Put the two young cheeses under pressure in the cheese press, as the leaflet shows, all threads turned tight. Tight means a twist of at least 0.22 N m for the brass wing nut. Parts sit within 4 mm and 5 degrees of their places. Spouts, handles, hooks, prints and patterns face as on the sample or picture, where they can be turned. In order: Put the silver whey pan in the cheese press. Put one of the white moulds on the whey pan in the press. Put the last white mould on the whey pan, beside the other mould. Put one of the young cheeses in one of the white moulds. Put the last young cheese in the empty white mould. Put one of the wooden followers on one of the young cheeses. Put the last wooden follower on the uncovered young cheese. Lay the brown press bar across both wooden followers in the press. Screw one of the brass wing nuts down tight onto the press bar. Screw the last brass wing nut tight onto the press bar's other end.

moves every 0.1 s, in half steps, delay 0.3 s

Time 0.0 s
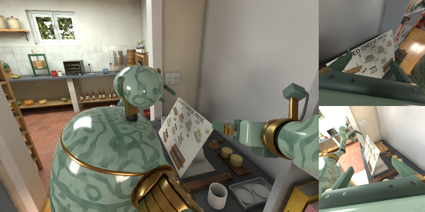C522 R552553339493537593599510504110e555587240 L515574460575545451441511420110e429605477

hold
R499496499 L499496499
R497486497e494486497 L499486499e483474500
R496474499e490472493 L496474499e472452497
R494464497501500499500e486458491 L493462499501500499500e470442496
R497458497e482446487 L496456499e476438496
R500448500e476430482 L500448500e480432497
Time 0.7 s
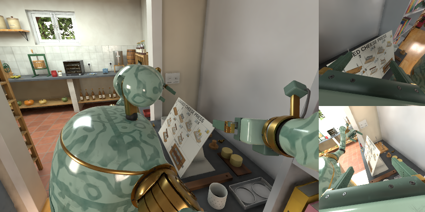C522 R552551338493537593599510504110e555586240 L515572460575545451441511420110e428603477

R499448499e475426480 L500446500e484432499
R497458497e480442486 L499458499e487446496
R500458500e479442487 L500458500e490450496
R501460501e479442487 L500460500e492452494
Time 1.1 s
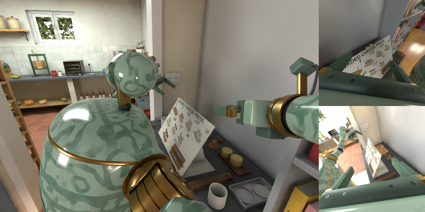C522 R551540338492537593599509505110e551573237 L515561459575545451441512420110e422588476

R499458499e470432481 L499458499e492450494
R500456500e490448496 L499456499e493450496
R500456500e516474513 L500456500e494452497
R501464501e513478510 L501466501e496460496
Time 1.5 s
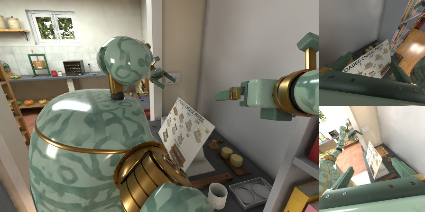C522 R551531338492537593599509505110e546560233 L514552459575545451441512420110e420576475

R503466500e501472504 L501466501e496460496
R499460499e501466504 L500460500e496456496
R499458499e503466506 L499458499e496454496
R501460501e503464506 L500460500e496454496
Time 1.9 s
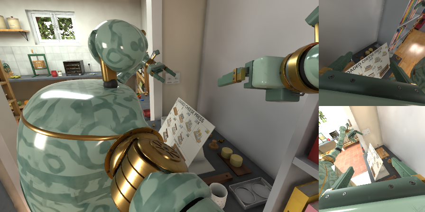C522 R552523338492537593599509505110e545551234 L515543459575545451441512420110e419566474

R501458501e503464506 L501458501e497454497
R500460500e503466506 L500460500e497456497
R500462500e501466504 L500462500e497458497
R503468500e499466501 L500468500e496460496
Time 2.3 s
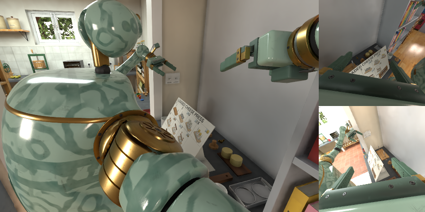C522 R552513338492537593599509505110e546543235 L515534459575545451441512420110e418556474

R503478500499502501500e490466493 L501478501e492462494
R500488500e492478494 L501488501e492474497
R500496500500500500500e499494499
R500498500 L500500500499500501500
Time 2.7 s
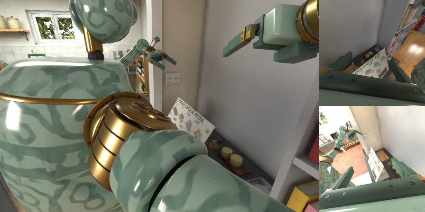C522 R552506338492537593599509505110e546536236 L515527460575545451441512420110e418546473

hold
hold
hold
B500502502
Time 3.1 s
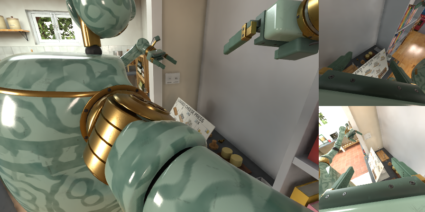C522 R552505339493537593599510504110e545533235 L515526460575545451441511420110e417543472

B499509506
B499518512
B498528518
B497536524
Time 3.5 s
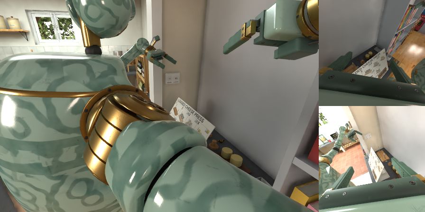C522 R552505339492537593599510505110e545533235 L514526460575545451441511420110e416543473

B497541528
B497544530
B496546532
B496546531
